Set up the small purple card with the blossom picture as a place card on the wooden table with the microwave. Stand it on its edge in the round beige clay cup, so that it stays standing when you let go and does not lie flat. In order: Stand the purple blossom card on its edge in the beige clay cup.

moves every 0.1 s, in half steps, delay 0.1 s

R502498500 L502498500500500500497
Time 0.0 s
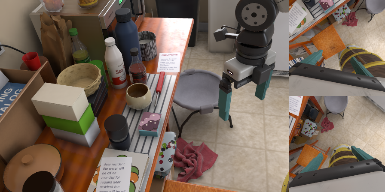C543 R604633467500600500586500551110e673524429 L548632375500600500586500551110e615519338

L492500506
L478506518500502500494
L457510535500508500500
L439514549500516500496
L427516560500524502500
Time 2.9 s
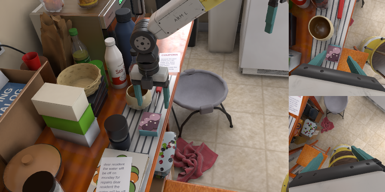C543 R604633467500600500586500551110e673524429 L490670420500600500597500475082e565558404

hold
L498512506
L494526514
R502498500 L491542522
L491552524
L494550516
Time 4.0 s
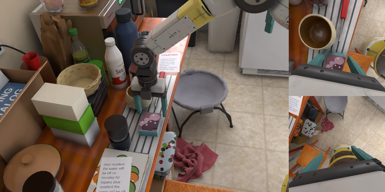C543 R604633467500600500586500551110e673524429 L487687426500600500597500475082e559570408

L502500500500500500497
hold
L504498500500500500497
hold
L502496500500500500497
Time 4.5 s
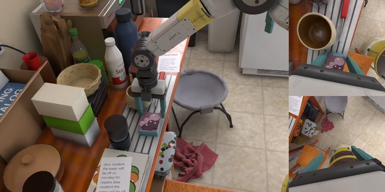C543 R604633467500600500586500551110e673524429 L487688425500600500597500475073e559570408

hold
L502498498500500500497
hold
L504498500500500500497
hold
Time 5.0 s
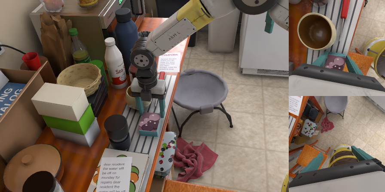C543 R604633467500600500586500551110e673524429 L487687425500600500597500475068e559570408

hold
hold
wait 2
L504480500
L502458500e512484504
L500436502506490504500
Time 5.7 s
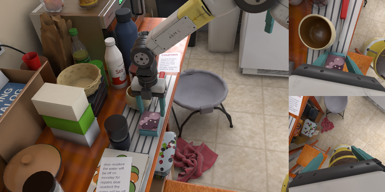C543 R604633467500600500586500551110e673524429 L487685426500600500597500475067e559569408

L500424504512480508500
L498432504516476510500
L496450506516472512500
L496462508516470512500
L494466510518472514500
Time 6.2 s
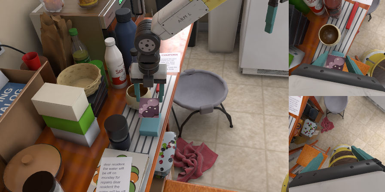C543 R604633467500600500586500551110e673524429 L486669427490599512599510497067e566556403

L494468510518472514500
L494470512516472514500
L492472514516472514500
L490472512516472516500
L492472512518474516500
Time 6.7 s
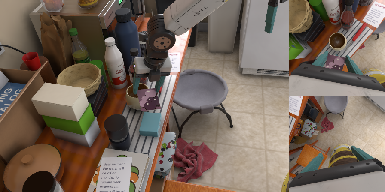C543 R604633467500600500586500551110e673524429 L483661431473593523594521526067e572547399

L492474514518474518500
L492476512516474518500
L492476512516474518500
L490476512518474518500
L490478510518476518500
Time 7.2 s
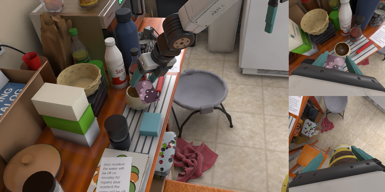C543 R604633467500600500586500551110e673524429 L480655434451583528580529553067e577541394

L490480508518476520500
L492482510518476522500
L490480512518478522500
L490480516520480522500
L492482516523482523500
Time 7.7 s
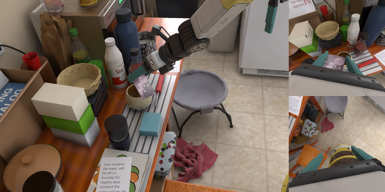C543 R604633467500600500586500551110e673524429 L477650437431567528559531574067e570540379

L490484514523482523500
L490488514523484523500
L492490516523486523500
L490490516525486523500
L490490516527488523500
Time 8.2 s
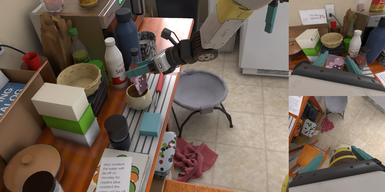C543 R604633467500600500586500551110e673524429 L474647442414544527540524588067e563547377

L492496516527490523500
L492502514527490523500
L494506514526492521500
L496508512526494517500
L498510508520496514500
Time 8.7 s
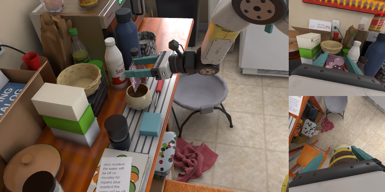C543 R604633467500600500586500551110e673524429 L471648446405518526528507596067e553560382

L498510504512496510500
L500506502506498506500
hold
hold
hold
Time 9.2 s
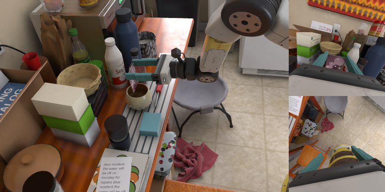C543 R604633467500600500586500551110e673524429 L470650447404510526526500597067e549568385

L504516498
L502536496500500502500e482538504
L500548498
L500552498
L502554500
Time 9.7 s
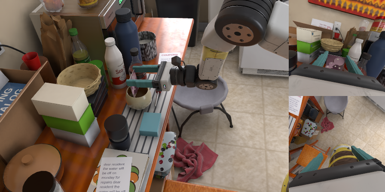C543 R604633467500600500586500551110e673524429 L470658447404510526526500597067e546574386

L500550500
L500538500
L500524500
L502512500
hold
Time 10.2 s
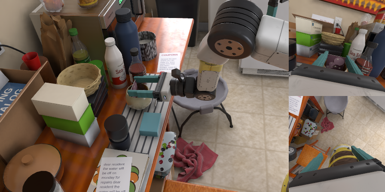C543 R604633467500600500586500551110e673524429 L469670447404509526526500597068e543585389

hold
L502500498500500500519
hold
hold
hold
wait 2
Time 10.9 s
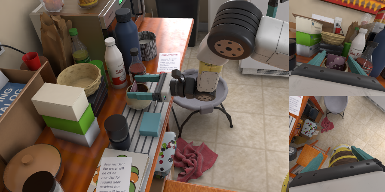C543 R604633467500600500586500551110e673524429 L469670447404509526526500597086e543585389

L510490498
L524482493
L542474489e506476492
L560466485e510466490
L572462480
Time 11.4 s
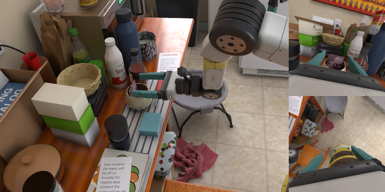C543 R604633467500600500586500551110e673524429 L476666445404510526526500597086e544582388

L574464480
L564470483500500500500
L548478489
L528488493
L512494496
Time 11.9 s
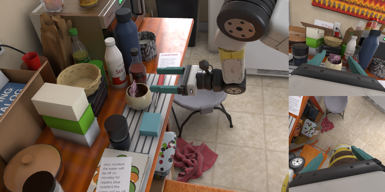C543 R604633467500600500586500551110e673524429 L492659441404510526526500596086e548572388

hold
hold
hold
hold
hold
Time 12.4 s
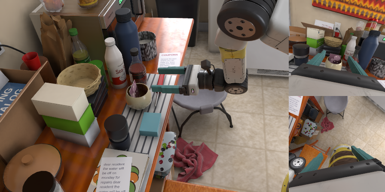C543 R604633467500600500586500551110e673524429 L492659441404510526526500597086e548572388

hold
hold
hold
hold
hold
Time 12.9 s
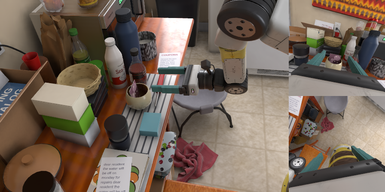C543 R604633467500600500586500551110e673524429 L492659441404510526526500597086e548572388

done
